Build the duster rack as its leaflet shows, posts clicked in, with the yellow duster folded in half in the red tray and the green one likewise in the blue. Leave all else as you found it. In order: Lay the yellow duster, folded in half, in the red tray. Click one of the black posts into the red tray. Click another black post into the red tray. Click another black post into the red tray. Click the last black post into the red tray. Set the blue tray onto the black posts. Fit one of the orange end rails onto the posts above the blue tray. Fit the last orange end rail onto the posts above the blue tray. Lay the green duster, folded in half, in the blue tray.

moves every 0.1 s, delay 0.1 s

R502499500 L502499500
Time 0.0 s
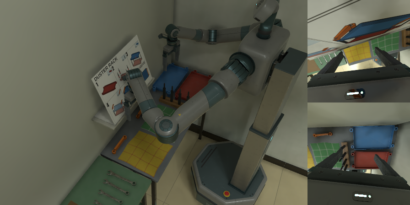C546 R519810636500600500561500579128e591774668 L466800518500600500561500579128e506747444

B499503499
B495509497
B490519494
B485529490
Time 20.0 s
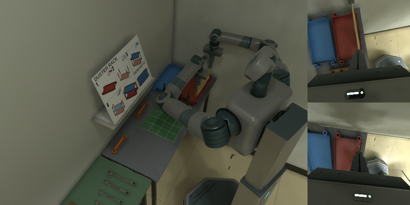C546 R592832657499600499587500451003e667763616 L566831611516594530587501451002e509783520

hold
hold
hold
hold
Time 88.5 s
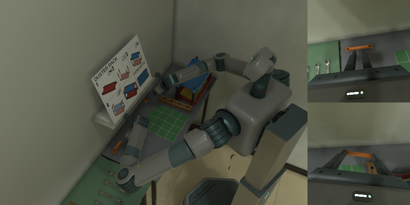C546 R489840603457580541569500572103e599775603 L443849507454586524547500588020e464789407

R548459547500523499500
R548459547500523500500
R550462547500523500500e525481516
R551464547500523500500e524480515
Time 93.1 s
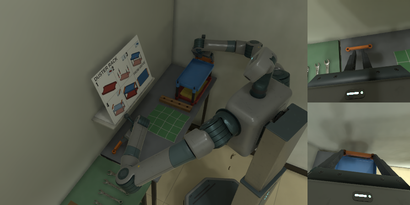C546 R583826677529581552587500451121e646765618 L443849508454585524547500588020e464789407

R494480488
R492476485e493490502
R493477486e493489502
R495481488
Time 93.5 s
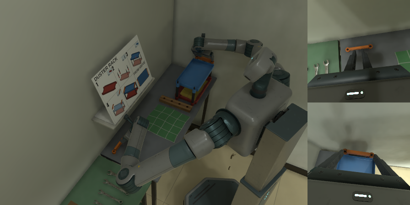C546 R581820673528581552587500452121e645762618 L442851508454586524547500588020e464789407

hold
R499494496
hold
hold
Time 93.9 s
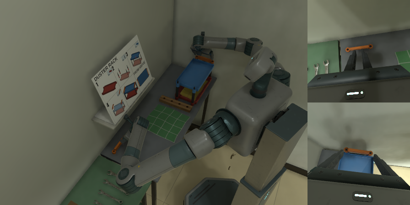C546 R580817671529581552587500451121e645761619 L442851508454585524547500588020e464789407

hold
hold
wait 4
L497506502500500500540
R501499498 L494511503500500500540
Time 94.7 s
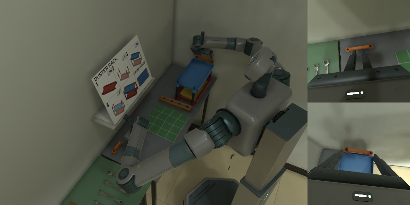C546 R580816671529581552587500451121e644761619 L442851508454585524547500588026e465789407

L494512503500500500540
L496508502500500500540
L496509502500500500540
L494513504500500500540
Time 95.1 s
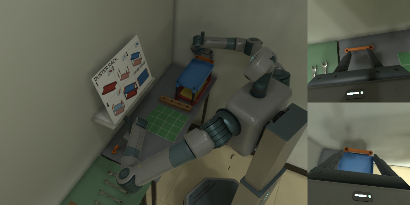C546 R580816671529581552587500451121e645761619 L440855509454586524547500588060e465791408

L491518505500500500540
L490519506500500500540
L490519505500500500527
L491516504
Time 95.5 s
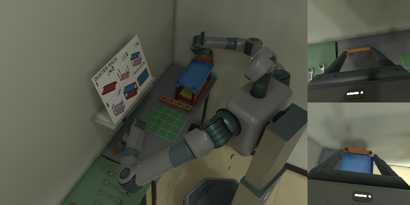C546 R580816671529581552587500451121e645761619 L438861511454586524547500588117e466793410

L494511502
hold
hold
hold
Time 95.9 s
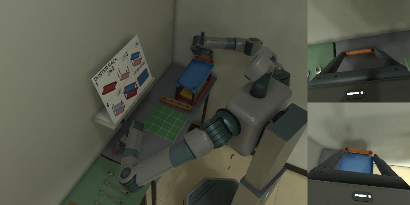C546 R580816671529581552587500451121e645761619 L435864511454586524547500589120e466795411

L501499500
hold
L501499500500500500460
L501499499500500500460
L501499499500500500460
L501499499500500500490
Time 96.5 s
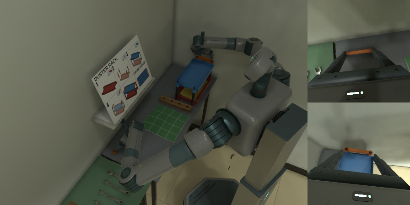C546 R580816671529581552587500451121e645761619 L436864511454586524547500588102e466795411

L501499499500500500490
L501499500500500500490
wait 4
L503488499
L508477501501502500500
L521469512501507500500e493491505
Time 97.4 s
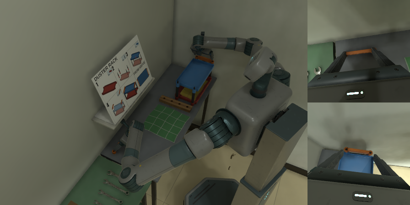C546 R580816671529581552587500451121e645761619 L436863512454586524547500588102e466794411

L534468525500513500500e493494515
R501499500 L546471537500518500500e494500525
L552473546500521500500e496504532
L555476549500523500500e497506537
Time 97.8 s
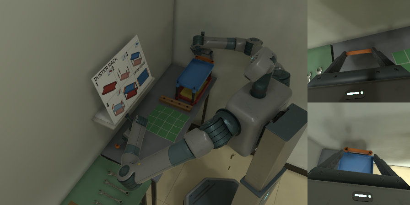C546 R580816671529581552587500451121e644761619 L446854520458586530558500581102e464793416

L556477550500524500500e498506540
L557477550500524500500e499505543
L557477550500524500500e500504546
L558477550500524500500e500502548
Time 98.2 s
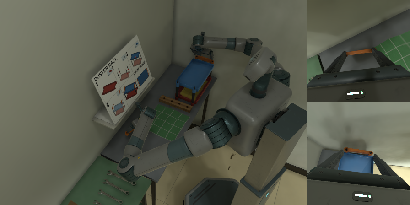C546 R580816671529581552587500451121e644761619 L463847536467586539577500564102e464795429

L558477549500524500500
L557477549501524500500
L557477549501524500500
L557478549500524500500
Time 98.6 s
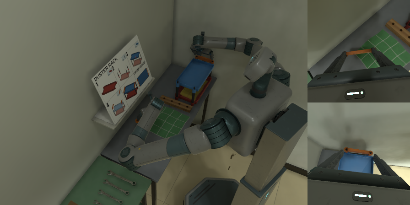C546 R580817671529581552587500451121e645761619 L481840552478586547591501541102e464795445

L558477549500524500500
L558477548500524500500e509490557
L558477548500524499500e510488557
L557477547500524499500e512486557
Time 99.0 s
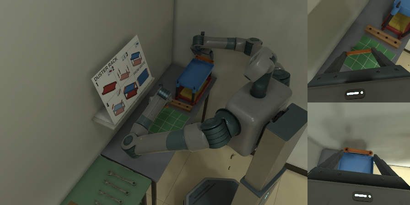C546 R580816671529581552587500451121e645761619 L499833568491586550599501516102e467793463

L557477547500524499500e515486557
L557477547501524500500e519485557
L558477547501524500500e522484556
R500499498 L558477546501524500500e524482556
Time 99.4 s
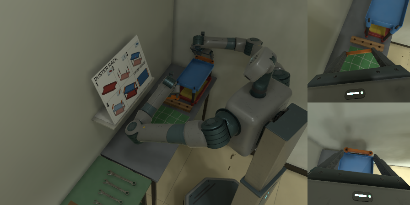C546 R580816671529581552587500451121e645761619 L517826583505586551599500490102e472788481

L557477545501523500500
L555477543501522500500
L550479540501521500500
L541482532500517500500
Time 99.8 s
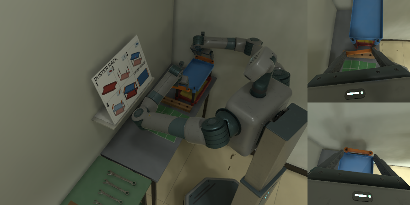C546 R580817671529581552587500451121e645761619 L535820598518586548594500465102e480782498

L531487524500513500500
L519491514
L509495506501504500500
hold
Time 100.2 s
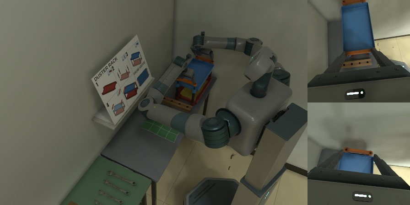C546 R580817671529581552587500451121e645761619 L545816606524586545588500452102e486778506

hold
hold
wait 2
L500499498
L499499497
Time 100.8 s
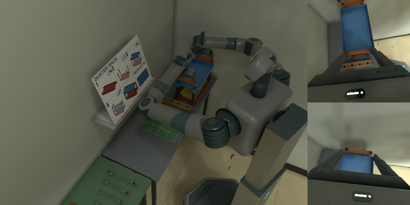C546 R580817671529581552587500451121e645761619 L545816607524586545587501451102e486779506

hold
L499499497
hold
hold
L499505499
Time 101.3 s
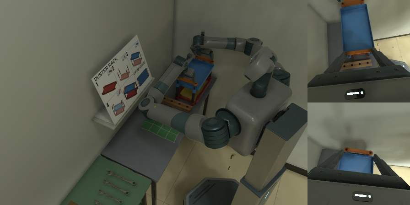C546 R580817671529581552587500451121e645761619 L545816606524586545587501451102e485779505

L497511499
L497517499
L498519498
L499520498
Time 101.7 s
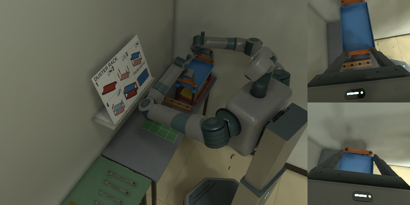C546 R580817671529581552587500451121e645761619 L544819607525586545587501451102e486781504

L500518498
L500513498
hold
hold
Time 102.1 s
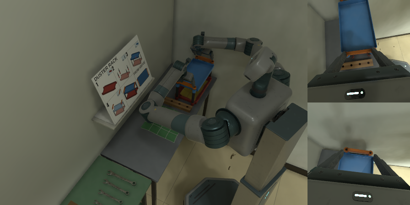C546 R580817671529581552587500451121e645761619 L544825606524586545587501451102e486784503

hold
R500498499500500500460 L500499499500500500518
R500498499500500500460
R500498499500500500460 L500499499
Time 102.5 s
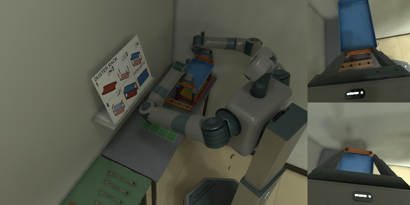C546 R580817671529581552587500451085e645761619 L544826606525586545587501451120e486784503

R500498498500500500474
hold
hold
R499499497 L500497498
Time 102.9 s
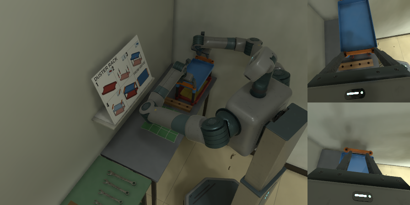C546 R580817671529581551587500451055e645761619 L544826606525586545587501451120e486784503

R494498489499500501500 L497490494
R487497478497500501500 L494481488
R478496464495500503500 L486477476499500500500
R470494452494500503500e478496500 L479481464498500501500
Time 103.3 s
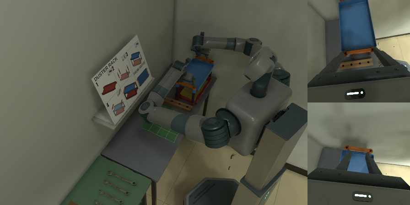C546 R577816666528582549587500451055e643762619 L542821604524586545587501451120e484782502

R464494443493500504500e474486501 L472496454496500502500
R461493439492500504500e471474502 L467512449495500502500
R460493437491500505500e469466502 L465523446494500503500
R461493436491500505500e467461501 L464529445494500503500
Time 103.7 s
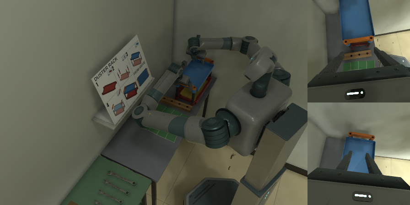C546 R565815648523587543588500452055e635755619 L533823589522588541588500452120e475783490

R461493435490501505500e467466499 L464531444494501503500
R461494435490501505500e463473496 L464531444494501503500
R460497435490501505500e462479494 L464531444494500503500
R460501435490500505500e462492492 L464530444494500503500
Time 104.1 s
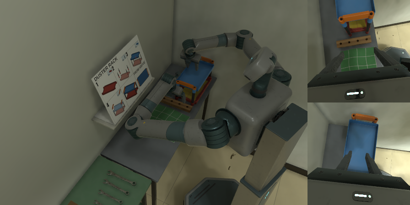C546 R553813628519592534587500451055e624745618 L521833572520591536587500451120e468786475

R461509436490500506500e464504491 L464531444494500503500
R462515437489500506500e466514490 L464531444494500503500
R464525440489500506500e468522489 L464532444494500504500
R465533443489500506500e470527488 L465530445494500504500
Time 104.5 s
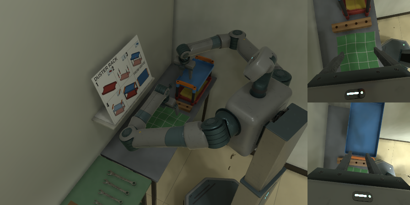C546 R540817608513596523587500451055e613748615 L510843554517594530587500451120e462787458

R468541448489500506500 L466528448494500503500
R471548452489500507500 L470526452494500503500
R475554458489500507500 L475521461
R478559463490500506500e490550485 L482516471497500502500
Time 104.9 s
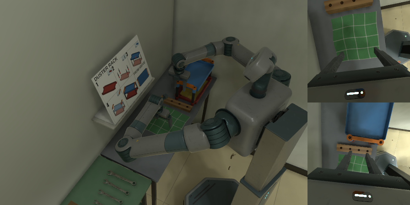C546 R531832592507599512587500451055e606758612 L500852539513596524587500451120e460787443

R482559469491500506500e493549485 L489509483
R484556473492500505500e494544485 L496505491
R488546480494500505500
R492534484495500504500
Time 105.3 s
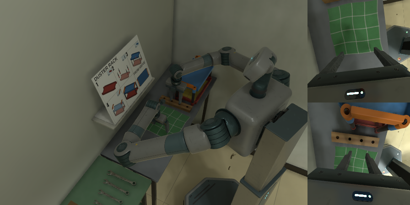C546 R525850583502600503587499451055e604772607 L497854534513596523587500451120e459787439

R496520491
hold
R500503498
hold
